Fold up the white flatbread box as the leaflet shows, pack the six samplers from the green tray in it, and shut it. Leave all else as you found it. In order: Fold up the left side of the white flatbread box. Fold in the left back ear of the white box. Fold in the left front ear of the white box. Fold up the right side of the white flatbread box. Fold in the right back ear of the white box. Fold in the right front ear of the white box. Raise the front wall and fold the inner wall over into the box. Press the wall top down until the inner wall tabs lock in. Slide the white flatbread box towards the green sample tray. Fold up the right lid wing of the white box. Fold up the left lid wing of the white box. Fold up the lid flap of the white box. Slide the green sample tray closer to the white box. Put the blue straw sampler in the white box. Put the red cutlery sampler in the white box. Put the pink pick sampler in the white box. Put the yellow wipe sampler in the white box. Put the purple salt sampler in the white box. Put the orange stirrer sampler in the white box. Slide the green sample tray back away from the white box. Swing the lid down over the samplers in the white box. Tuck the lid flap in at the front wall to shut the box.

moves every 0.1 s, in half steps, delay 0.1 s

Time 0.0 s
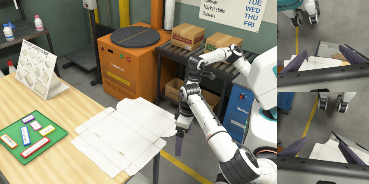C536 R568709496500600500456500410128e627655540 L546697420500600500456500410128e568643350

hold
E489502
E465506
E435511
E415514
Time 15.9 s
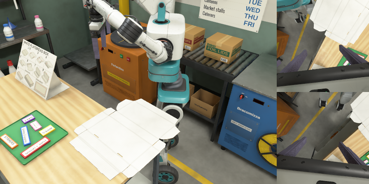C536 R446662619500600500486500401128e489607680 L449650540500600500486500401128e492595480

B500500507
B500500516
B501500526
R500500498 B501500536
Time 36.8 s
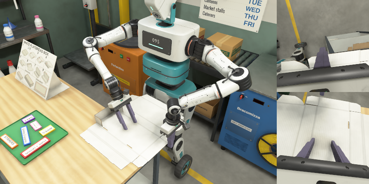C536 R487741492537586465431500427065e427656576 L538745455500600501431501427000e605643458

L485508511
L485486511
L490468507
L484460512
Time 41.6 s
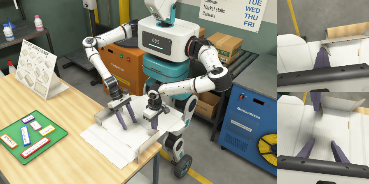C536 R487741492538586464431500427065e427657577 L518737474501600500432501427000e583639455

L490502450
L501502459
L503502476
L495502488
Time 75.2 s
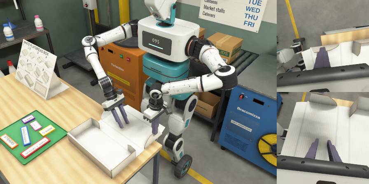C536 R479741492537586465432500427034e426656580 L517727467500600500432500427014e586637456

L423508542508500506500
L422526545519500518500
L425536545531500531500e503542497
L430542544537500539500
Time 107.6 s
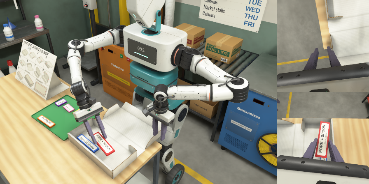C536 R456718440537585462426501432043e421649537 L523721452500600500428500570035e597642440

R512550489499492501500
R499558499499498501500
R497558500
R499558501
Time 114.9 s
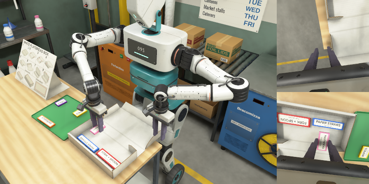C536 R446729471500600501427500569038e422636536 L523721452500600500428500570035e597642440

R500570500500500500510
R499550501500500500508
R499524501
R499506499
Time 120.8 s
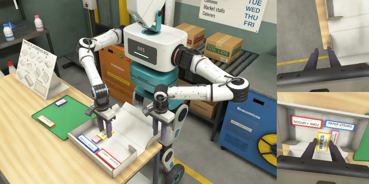C536 R457727460500600501427499569048e432640528 L523721452500600500428500570035e597642440

R499564499
R497560500500500500510
R499542501500500500509
R499520501
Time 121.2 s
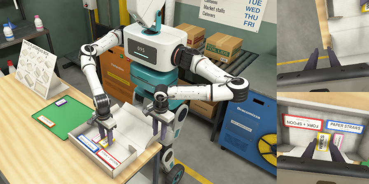C536 R456741460500600501427499569048e434647526 L523721452500600500428500570035e597642440

R500506500
R500504500
hold
hold
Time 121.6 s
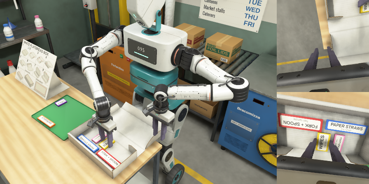C536 R456742460500600501427499569057e434648526 L523721452500600500428500570035e597642440

hold
hold
R500456500
R500414500
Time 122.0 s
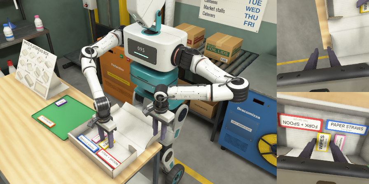C536 R456739460500600500427499569057e433646527 L523721452500600500428500570035e597642440

R496402504
R490416512
R470442533
R448468556
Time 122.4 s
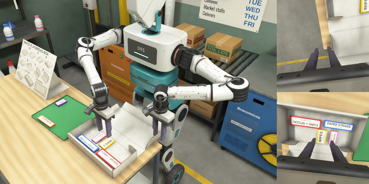C536 R453721464499600500427500569057e428634532 L523721452500600500428500570035e597642440

R431490575
R422502586
R417508590e436484587
R417508590501502499500
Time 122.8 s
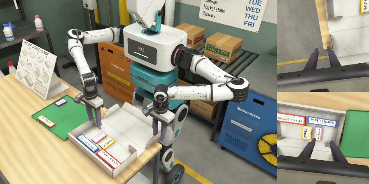C536 R437720482500600499427500569057e412630549 L523721452500600500428500570035e597642440

R419508592
R419508592
R419508592
R417508590501502501500
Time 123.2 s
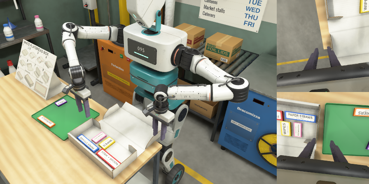C536 R419722502500600500428500569057e402630571 L523721452500600500428500570035e597642440

R417508590e481502597
R417508590e488504596
R417508590e494510593
R419508592e499514591
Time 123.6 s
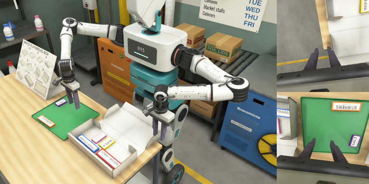C536 R403723519500600499428501570057e399631588 L523721452500600500428500570035e597642440

R419508592e505516585
R417508590e510518581
R417508590500502500500e513518573
R425508583e513524561
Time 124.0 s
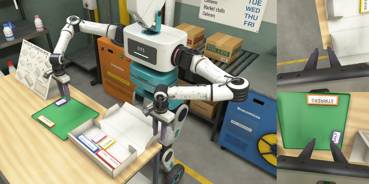C536 R382725542500600499429501570057e401636612 L523721452500600500428500570035e597642440

R453504552e507526534
R484502518e502510511
Re500498500
hold
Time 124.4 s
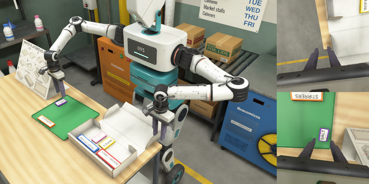C536 R376726549500600499429501570057e402638617 L523721452500600500428500570035e597642440

R501504499
R500528497501500501500
R502554496
R503564494503502500500
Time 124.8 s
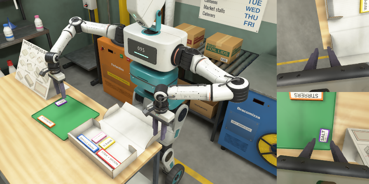C536 R377732548500600500429500570057e401640615 L523721452500600500428500570035e597642440

R503562497501502501478
R501544499500500500500
R500522500
hold
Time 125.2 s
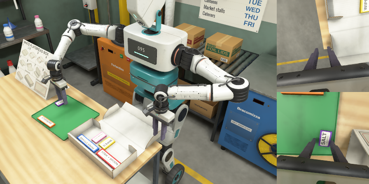C536 R377740548499600502430498571055e400642611 L524721452500600500428500570035e597642440

R501514499
hold
hold
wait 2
R497502500500500500506
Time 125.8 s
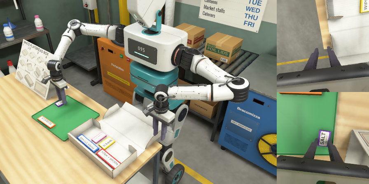C536 R377740547498600502430498571039e400642611 L524721452500600500428500570035e597642440

hold
hold
hold
R500500500500500500500
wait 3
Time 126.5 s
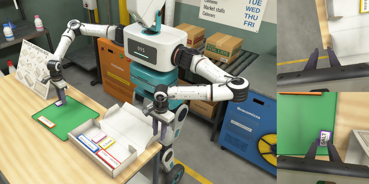C536 R376740547498600502430497571035e400642611 L523721452500600500428500570035e597642440

hold
R500500500500500500526
hold
hold
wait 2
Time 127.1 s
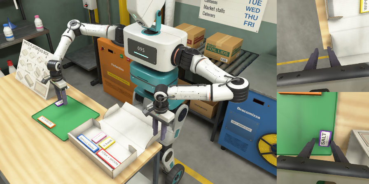C536 R376740547498600502430497571061e400642611 L523721452500600500428500570035e597642440

hold
R503482500497500497500
R504450502
R504434502499500499495
R503442500
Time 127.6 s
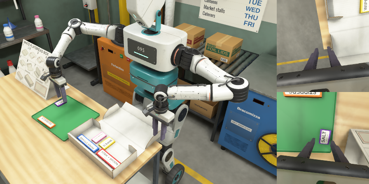C536 R377731548499600500430499571061e401640615 L523721452500600500428500570035e597642440

R501462501
R500482500
hold
hold
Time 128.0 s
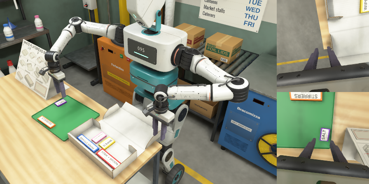C536 R377725548499600501430499571056e402639616 L523721452500600500428500570035e597642440

hold
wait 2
R500528500500498500500
R497558500
R497568500499498499500
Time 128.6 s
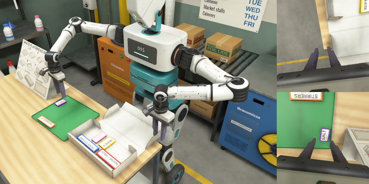C536 R377728547499600501429499571056e401640615 L523721452500600500428500570035e597642440

R497562500499498499479
R497542500
R500522500
R500516500
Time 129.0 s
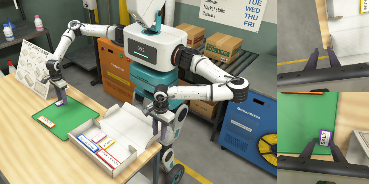C536 R377740548500600501428499570055e400643612 L524721452500600500428500570035e597642440

hold
hold
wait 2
R501516501497498497505
hold
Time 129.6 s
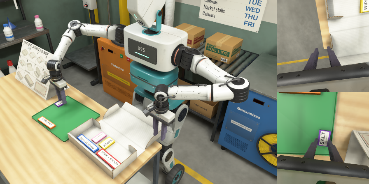C536 R376740547499600501428499570039e400643612 L524721452500600500428500570035e597642440

hold
R501474501e504486510
R501432501
R504406496499504499500
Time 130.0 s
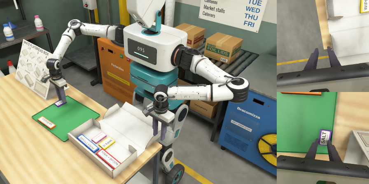C536 R376736547500600500428500569034e401642613 L523721452500600500428500570035e597642440

R515412486500510500500
R531438463501524499500
R550466440501538499500
R565484420501550499500e487478436
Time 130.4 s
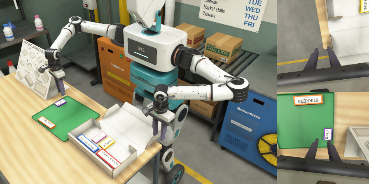C536 R383719540500600500441500581034e401636611 L523721452500600500428500570035e597642440

R576496411500556500500e488478419
R579500405500558500500e492476412
R580502407500560500500
R579500408500560500500
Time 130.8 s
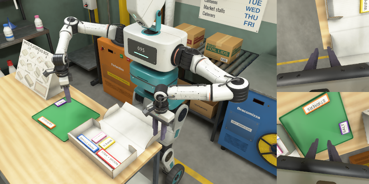C536 R400718520499600501481499598034e399632592 L523721452500600500428500570035e597642440

R580500407499560499500
R579500405499560499500
R579500405499560499500
R579500405497560500500e535490399
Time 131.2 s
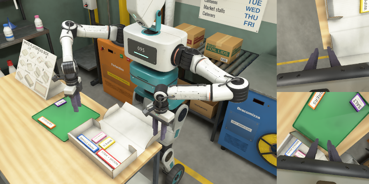C536 R418718499500600501526499596034e403630569 L523721452500600500428500570035e597642440

R577502410499558501500
R571506418500554500500
R562514426499548499500
R542532451497532500500
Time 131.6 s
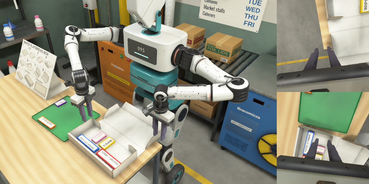C536 R433720481500600501563499578034e413631549 L523721452500600500428500570035e597642440

R521548475499516501500
R506558492
R500562497
R499566501
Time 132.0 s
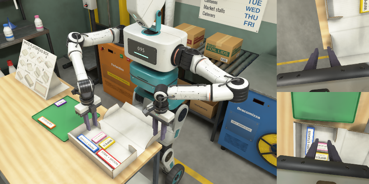C536 R436732477500600501568499573034e415637543 L523721452500600500428500570035e597642440

R499562501499500499517
R500542500
R500522500
R500508500499500501500
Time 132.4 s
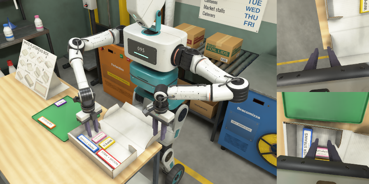C536 R436741477501600500568499573034e416642543 L523721452500600500428500570035e597642440

hold
hold
hold
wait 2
R500458500
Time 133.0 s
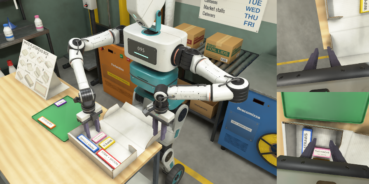C536 R436742477500600500568500573051e416643542 L523721452500600500428500570035e597642440

R500416500
R496404504500496500500
R490416512500492500509
R472444531501478499500
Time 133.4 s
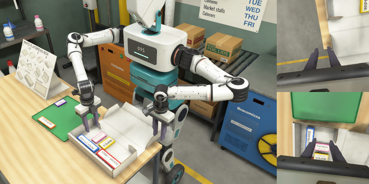C536 R435725478500600500567500575051e413633547 L523721452500600500428500570035e597642440

R451474553501462499500
R435496571501450499500
R426508579500444500500e460496583
R425514583500442500500e464502588
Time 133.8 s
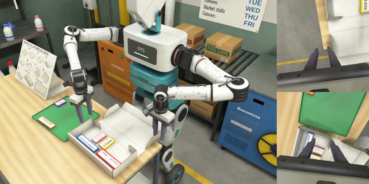C536 R424720491500600500541500591060e405631563 L523721452500600500428500570035e597642440

R425514583501440501500
R423514585501440501500
R423514585503440500500
R425514583501440499500
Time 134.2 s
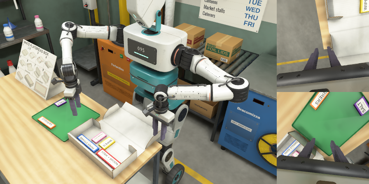C536 R407723509500600499497501600060e399634583 L523721452500600500428500570035e597642440

R425514583500440500500
R425512583501442501500e500508579
R425512583501442501500e504506572
R423512582500440500500
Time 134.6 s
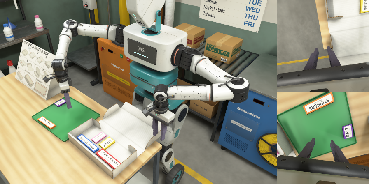C536 R390726528500600500454500589060e399636601 L523721452500600500428500570035e597642440

R428514578500444500500
R456508549501466501500
R487502515501488501500
hold
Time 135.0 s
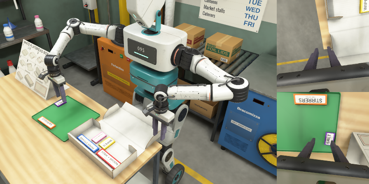C536 R378728541500600500428501569060e400639609 L523721452500600500428500570035e597642440

hold
R500500500
hold
R500518500
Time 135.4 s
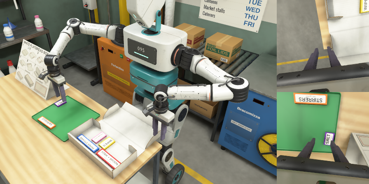C536 R378728541500600500428500569060e400639609 L523721452500600500428500570035e597642440

R499550501500498500500
R500564503
R499550501
R503528497
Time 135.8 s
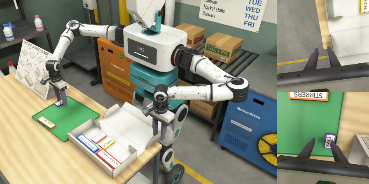C536 R378739541500600500427500569060e399642607 L523721452500600500428500570035e597642440

R510512490
R516508485
R518508487
R518508487499498499500
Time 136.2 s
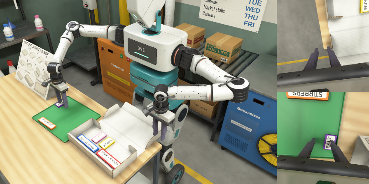C536 R380740539499600501427499569061e399643605 L523721452500600500428500570035e597642440

R519508485
R513496491
R501474501e502484509
R485456514
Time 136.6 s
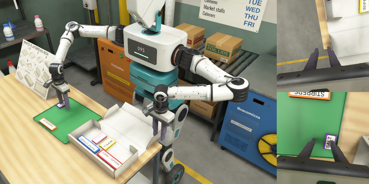C536 R382737537499600501427499568060e399641604 L523721452500600500428500570035e597642440

R474454524
R476470525
R487488512
hold
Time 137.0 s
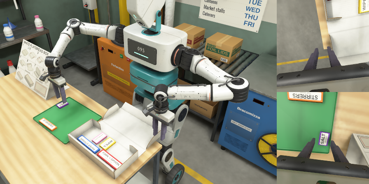C536 R378731542500600500427500568060e400639609 L523721452500600500428500570035e597642440

hold
hold
R499504501500472500522
R499506501500442500500
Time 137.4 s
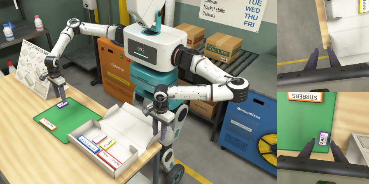C536 R377731541500600500421500562060e400640609 L523721452500600500428500570035e597642440

R499508501500432500500
R500508500500434500500
R500506500500434500500
R499506501500432500500e499500496
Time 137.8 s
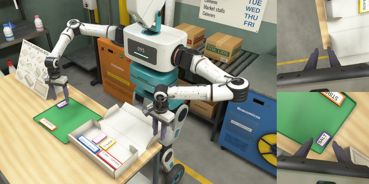C536 R377732542500600500401500515082e400641609 L523721452500600500428500570035e597642440

R499508501500432500500
R499508501500432500500
R499508501500432500500
R499508501500434500500
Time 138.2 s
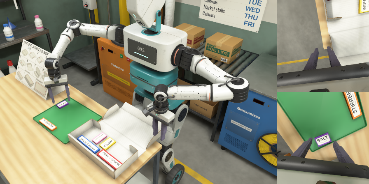C536 R377734542500600500407500464082e400641609 L523721452500600500428500570035e597642440

R499508501500434500500
R499510501500438500500e499500496
R500522500500460500500e499498493
R501532499500486500472e498504489
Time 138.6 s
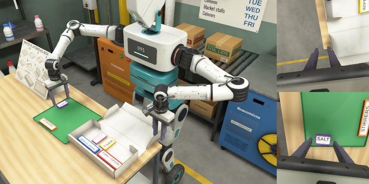C536 R377737542500600500430500429082e399642608 L523721452500600500428500570035e597642440

R500528500e498512491
R500516500
R500508500
hold
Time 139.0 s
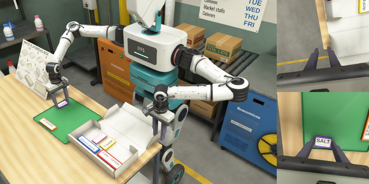C536 R377741542500600500430500428063e399643607 L523721452500600500428500570035e597642440

hold
R509494489
R518486475
R528488460
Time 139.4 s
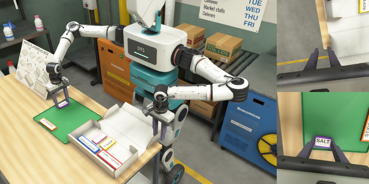C536 R379740539500600500430500428063e399643606 L523721452500600500428500570035e597642440

R534496455
R525508466
R513514482500500500514
R506510492
